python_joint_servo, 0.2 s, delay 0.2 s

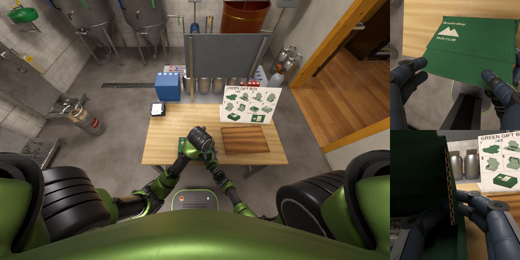R joints -14 -19 68 143 -50 -66, 443 -110 93, 100 3 7, 2 -100 1, 0, tips 0 -7 144, 12 7 145, -12 8 145. L joints -44 0 123 5 -99 131, 389 -13 256, 26 34 -90, 5 -94 -34, 80, tips 0 49 145, 12 -48 146, -12 -48 147. Torso joints 758. Base. Camera 97 -2 947, 50 0 -87, -1 -100 0
right.servo_j([-0.243, -0.332, 1.183, 2.498, -0.880, -1.153])
right.gripper.move(0.000)
right.move_thumb(0.000, -0.007, 0.144)
right.move_index(0.012, 0.007, 0.145)
right.move_middle(-0.012, 0.008, 0.145)
left.servo_j([-0.776, 0.000, 2.154, 0.084, -1.730, 2.287])
left.gripper.move(0.080)
left.move_thumb(0.000, 0.049, 0.145)
left.move_index(0.012, -0.048, 0.146)
left.move_middle(-0.012, -0.048, 0.147)
torso.move(0.758)
base.move(0.000, 0.000, 0.000)

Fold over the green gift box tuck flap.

right.servo_j([-0.235, -0.326, 1.172, 2.489, -0.879, -1.146])
right.move_thumb(0.000, 0.012, 0.134)
right.move_index(0.012, -0.010, 0.136)
right.move_middle(-0.012, -0.006, 0.138)
left.servo_j([-0.869, -0.111, 2.138, -0.022, -1.535, 2.358])
left.move_middle(-0.012, -0.048, 0.146)
